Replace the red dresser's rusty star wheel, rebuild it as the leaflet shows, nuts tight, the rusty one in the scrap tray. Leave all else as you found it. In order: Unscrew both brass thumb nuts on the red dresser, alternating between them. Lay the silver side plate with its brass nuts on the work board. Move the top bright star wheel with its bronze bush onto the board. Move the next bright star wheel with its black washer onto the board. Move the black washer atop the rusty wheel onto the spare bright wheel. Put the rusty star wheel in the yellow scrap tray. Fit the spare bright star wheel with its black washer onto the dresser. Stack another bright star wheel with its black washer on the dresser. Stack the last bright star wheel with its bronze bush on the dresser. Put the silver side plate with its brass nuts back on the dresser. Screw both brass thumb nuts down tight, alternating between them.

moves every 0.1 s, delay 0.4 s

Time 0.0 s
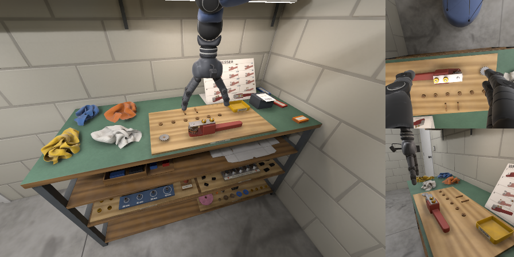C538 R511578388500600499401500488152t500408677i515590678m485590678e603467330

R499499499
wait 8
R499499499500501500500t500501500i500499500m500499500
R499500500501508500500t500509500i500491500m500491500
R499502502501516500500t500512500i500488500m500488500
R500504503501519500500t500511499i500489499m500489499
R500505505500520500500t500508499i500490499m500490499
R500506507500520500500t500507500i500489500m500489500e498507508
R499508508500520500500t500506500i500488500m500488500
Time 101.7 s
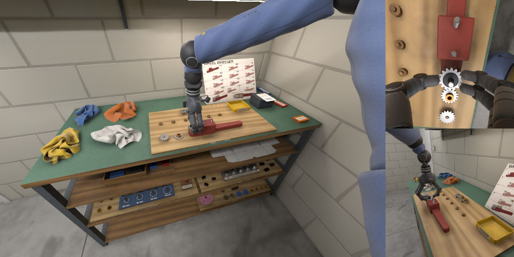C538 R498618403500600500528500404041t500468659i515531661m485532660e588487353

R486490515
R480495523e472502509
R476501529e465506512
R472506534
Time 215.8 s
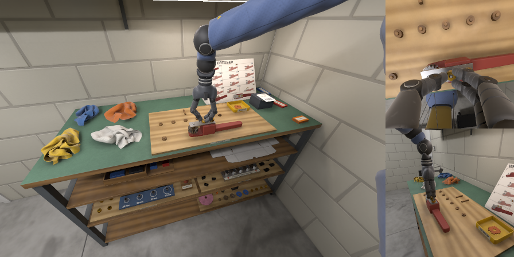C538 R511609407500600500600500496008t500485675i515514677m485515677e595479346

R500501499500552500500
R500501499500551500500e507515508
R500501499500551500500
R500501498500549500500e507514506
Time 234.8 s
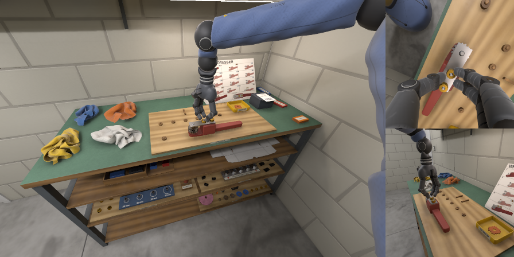C538 R512606406500600500423500564018t500479676i515519677m485520677e604494351

R503499501500453500500
R503497501501454500500e501498498
R504498501500456499500
R504499502500456499500
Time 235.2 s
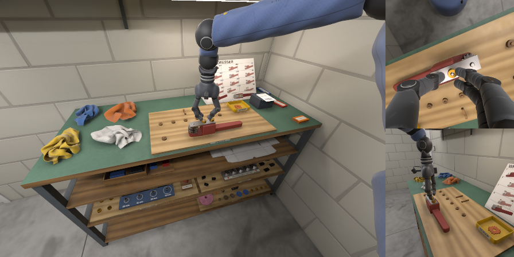C538 R513606407500600500400500507021t500478677i515521678m485521678e603491350

R504499502500455500500e497492496
R504498501500453500500e497489494
R504497501501453500500e496489494
R504499501501453499500e496491495
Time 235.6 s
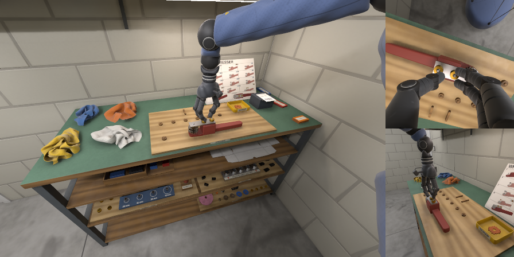C538 R515606408500600500418500442021t500477677i515521678m485521678e603488348

R505499501500452499500e495491495
R505499500500451500500e495490494
R504498500500451500500e495489493
R503498500500450500500e493489494
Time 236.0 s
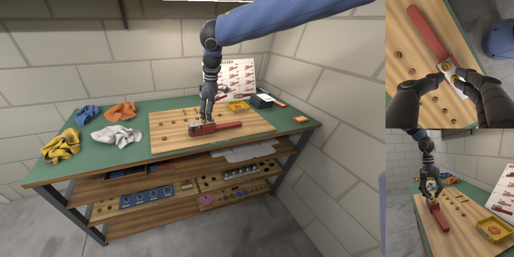C538 R517606409500600500474500404021t500477677i515521678m485521678e601483345

R503498499500450499500
R503498499501450499500
R502499499501451500500e492489494
R502498499500450500500
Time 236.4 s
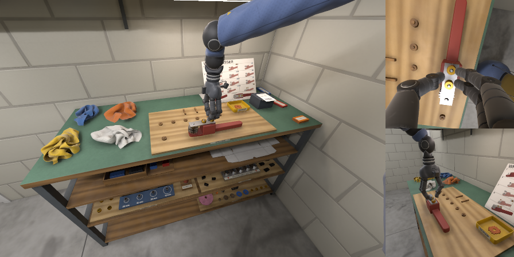C538 R520606410500600500552500415021t500477677i515521678m485521678e598476342

R501498498500449500500
R500499498500448500500e486488493
R499500498500449499500
R499502498500450499500
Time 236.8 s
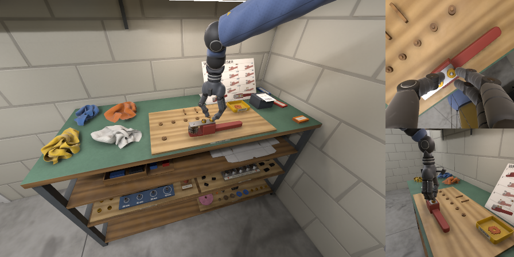C538 R521606410500600500593500463021t500478677i515521678m485521678e596472339

R500504498500452500500e497500502
R501506498500452500500e504506505
R501507498500452500500t500501500m500499500e504507506
R500504498500464500500t500506500i500496500m500495500e504507506
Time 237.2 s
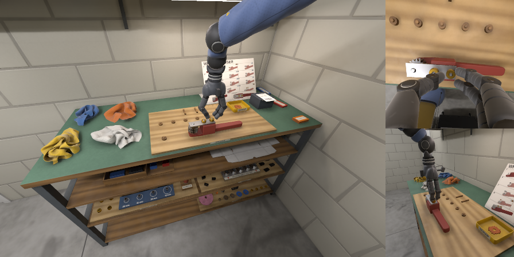C538 R522606410501600500589500546021t500478677i515521678m485521678e588465335

R499500498500483500500e507508506
Rt500506500i500496500m500495500
Rt500500499i500495500m500500499
Rt500504498i500499499m500497499
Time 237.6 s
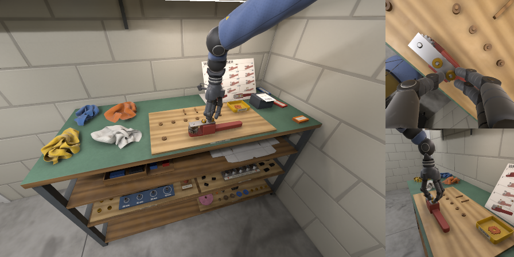C538 R522609409500600500539500592020t500478677i515521678m485521678e589466336

Rt500508497i500496498m500495498
R499499499t500511496i500495498m500493498
Rt500508497i500496499m500494498
hold
hold
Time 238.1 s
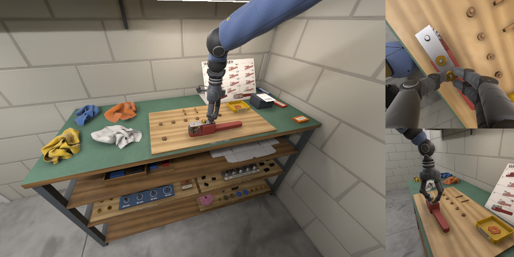C538 R522609409500600500532500595012t500482677i515517677m485518678e590467337

R499499500500522500500t500508497m500494498e526530517
R498499500500544500500t500509496i500495498m500493497e545555529
R501501500500552500500t500505499i500497499m500493498e537550525
R500501500500551500500t500502500i500500499m500495499
R499501500500551499500i500501501m500497500
R499501500500550499500t500504499m500498500
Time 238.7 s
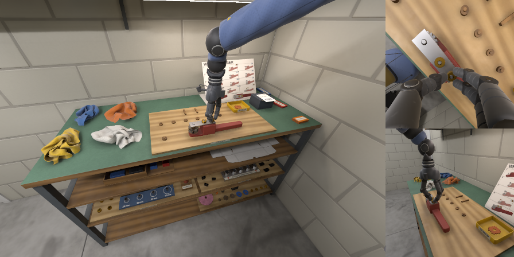C538 R522609410500600500551500586009t500485676i515515677m485518678e595471339

R500501500500550500500e506515507
R501502500500550500500
R501502500500549500500
R500502499500548500500e505512506
